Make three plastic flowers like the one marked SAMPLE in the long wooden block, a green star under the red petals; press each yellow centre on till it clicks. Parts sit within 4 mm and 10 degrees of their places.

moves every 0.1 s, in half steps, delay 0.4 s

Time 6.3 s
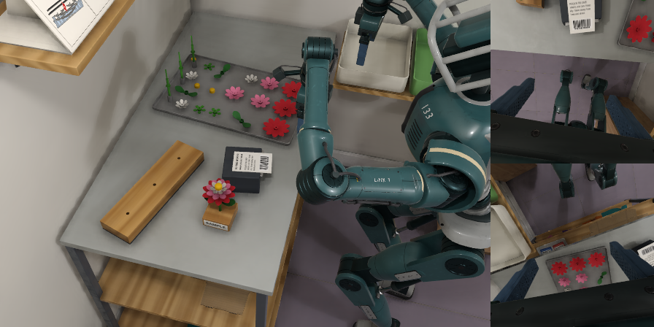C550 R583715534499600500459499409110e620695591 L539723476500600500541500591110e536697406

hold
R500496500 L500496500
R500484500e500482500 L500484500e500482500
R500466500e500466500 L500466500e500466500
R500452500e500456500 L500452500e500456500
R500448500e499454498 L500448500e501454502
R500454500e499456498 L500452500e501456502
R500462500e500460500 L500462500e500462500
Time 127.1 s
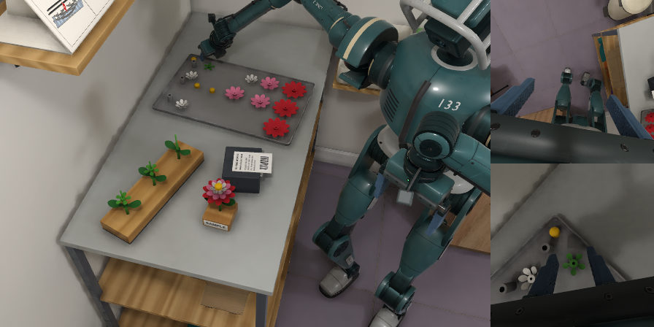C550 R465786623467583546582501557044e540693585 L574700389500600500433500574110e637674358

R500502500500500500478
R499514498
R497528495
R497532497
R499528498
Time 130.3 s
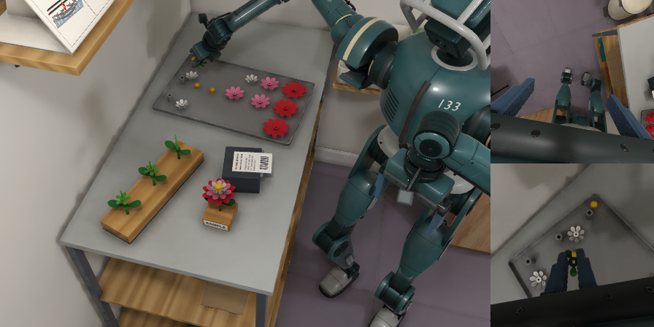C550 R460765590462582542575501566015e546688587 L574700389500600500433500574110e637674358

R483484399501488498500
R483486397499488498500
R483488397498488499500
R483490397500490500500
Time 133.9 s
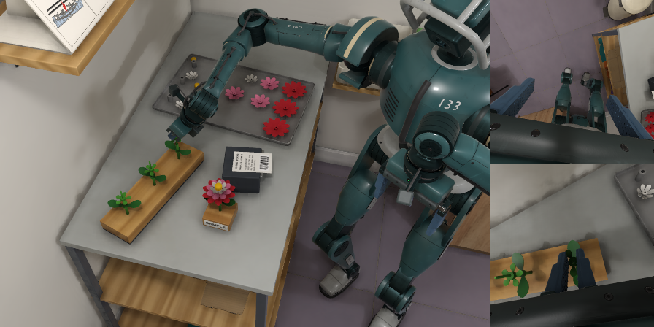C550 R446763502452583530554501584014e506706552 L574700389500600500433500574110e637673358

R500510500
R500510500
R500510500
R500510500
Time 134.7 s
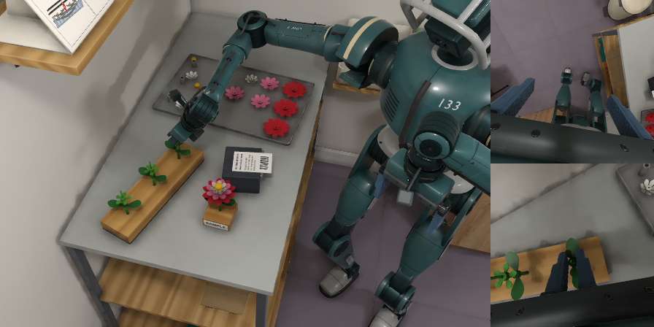C550 R446767502452583530554501584014e506707551 L574700389500600500433500574110e637673358

R500502500500500500515
R500502500500500500509
R500500500
hold
R500490500
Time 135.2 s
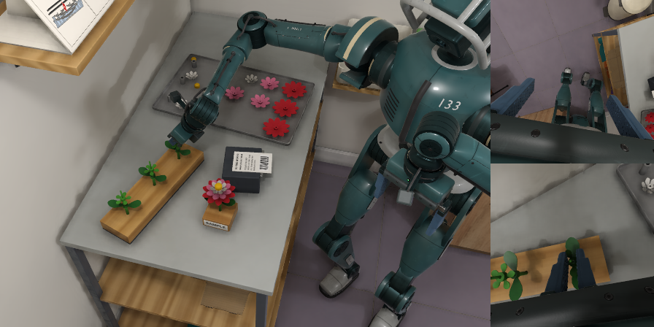C550 R446768502452583530554501584014e506707551 L574700389500600500433500574110e637673358

R500474500
R512460493
R535456481
R560462489500502500523
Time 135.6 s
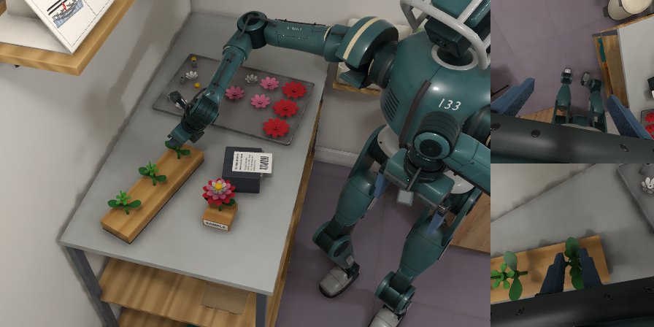C550 R446768502452583530554501584023e506707551 L574700389500600500433500574110e637673358

R579476516500510500500
R586490541501518498500
R587504551501528498500
R580512552500534500500
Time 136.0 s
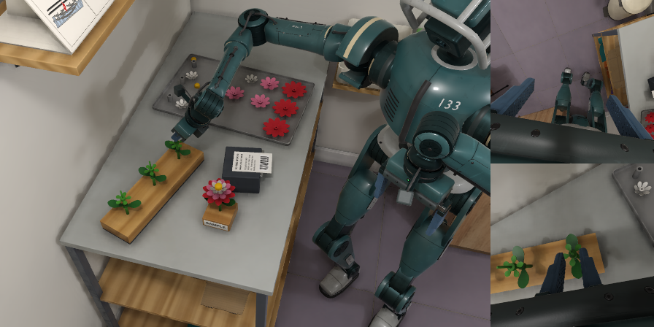C550 R453759500452583530555501584028e507705553 L574700388500600500433500574110e637673358

R573516549502536501500
R570516546502536499500
R564516543501536498500
R561516539501536498500
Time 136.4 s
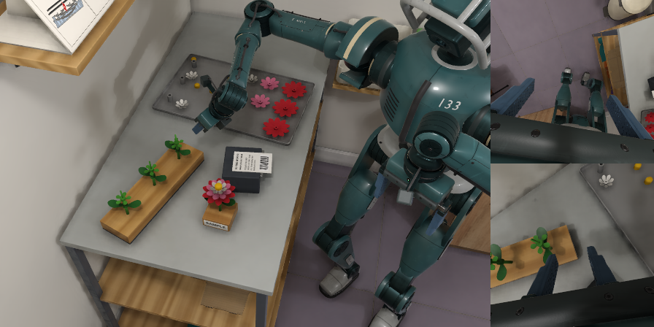C550 R469758508457583536566501575046e511703560 L574700389500600500433500574110e637673358

R562516538501534498500
R560516535500534500500
R559516533500534500500
R560518535501536498500
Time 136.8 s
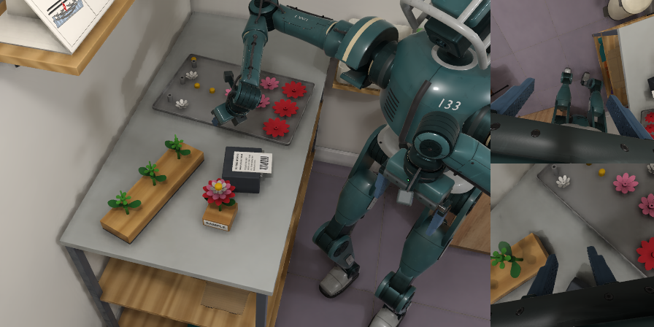C550 R483762517468583546583501555046e514702564 L574700389500600500433500574110e637673358

R560520535501536498500
R561522533500534500500
R563524532500534500500
R567528535500534500500
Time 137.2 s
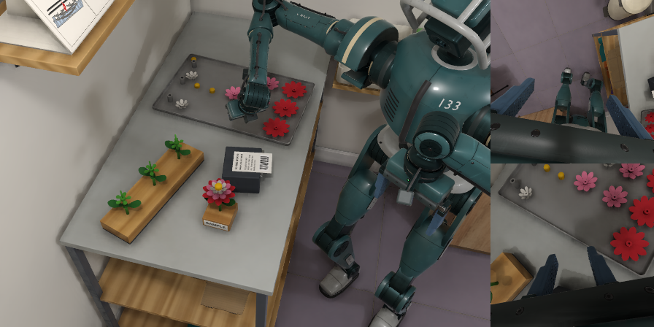C550 R497766526483583553596501529046e518700569 L574700389500600500433500574110e637673358

R572536537501536498500
R569542534500532500500
R562546529500526500500
R547546523500518500500
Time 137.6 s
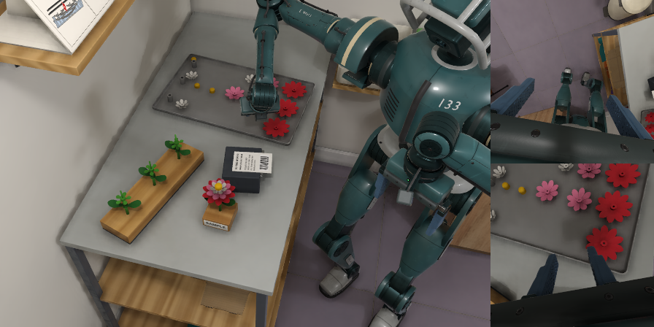C550 R509770532495583556600501507046e521698571 L574700389500600500433500574110e637673358

R529542515500510500500
R514534508
R506522502
R502512501
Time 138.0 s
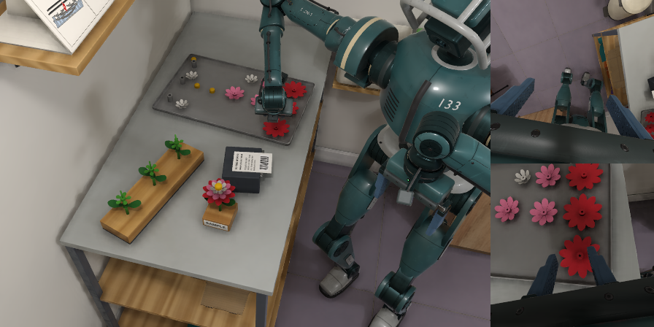C550 R523780539507583556599501486046e523696574 L574700389500600500433500574110e637673358

R500504500
hold
hold
hold
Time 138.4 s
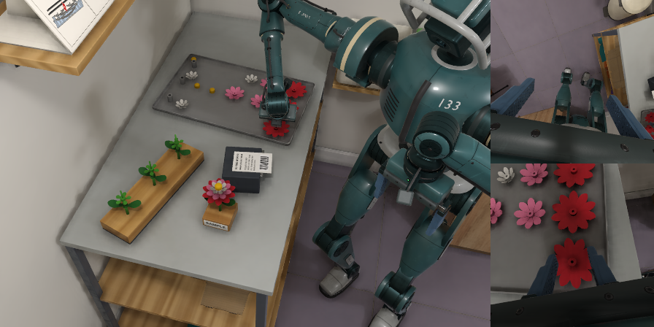C550 R526786541509583555598501483046e522698573 L574700389500600500433500574110e637673358

R495516503500500500475
R491530503
R493534504
R495528503
R499520502
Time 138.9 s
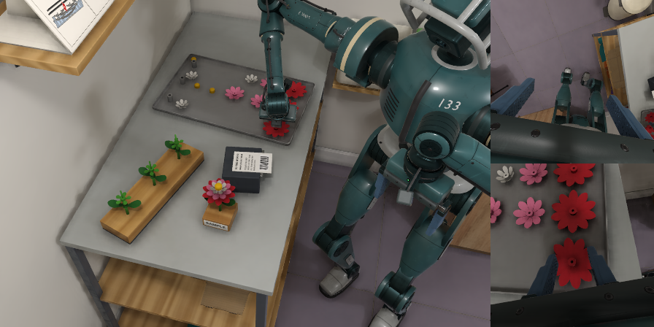C550 R526787541509583555598501483040e522699572 L574700389500600500433500574110e637673358

R500510500
hold
hold
R500500500500500500479
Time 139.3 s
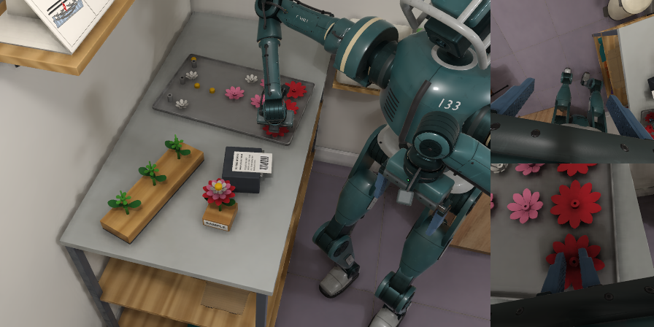C550 R525793541509583555598501483021e520701570 L574700389500600500433500574110e637673358

hold
hold
hold
hold
hold
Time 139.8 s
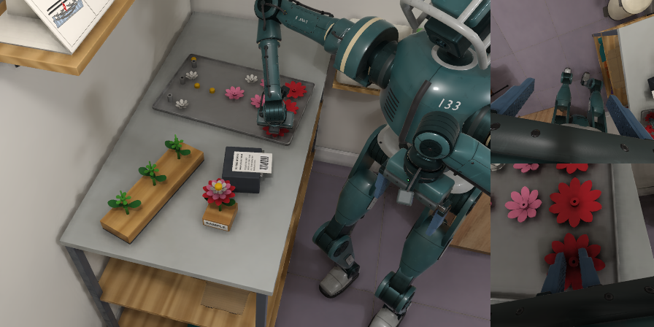C550 R525794541509583555598501483017e520702570 L574700389500600500433500574110e637673358

R500486500
R498470499
R493452496500496500500
R483438493500492500500
R463426485501486498500
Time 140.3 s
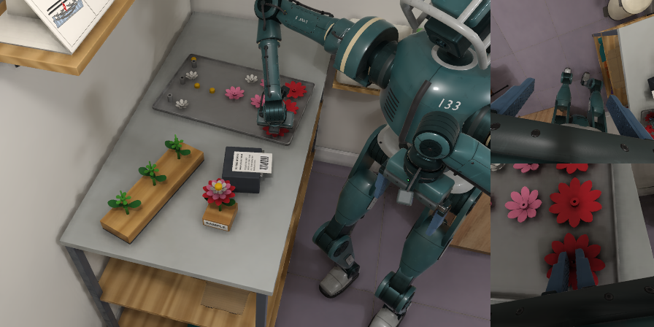C550 R525793541509583555598501483012e520701571 L574700389500600500433500574110e637673358

R441422476501476498500
R423428466500468500500
R414440461500466500500
R411454456502464501500
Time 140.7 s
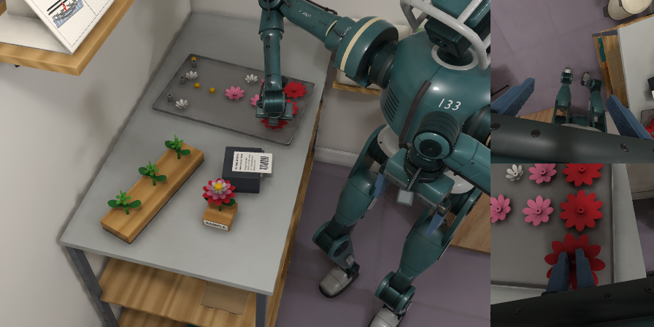C550 R522782540507583556599501487012e523697573 L574700389500600500433500574110e637673358

R414464453502462501500
R418470454500462500500
R420474453499462502500
R423480451499462502500
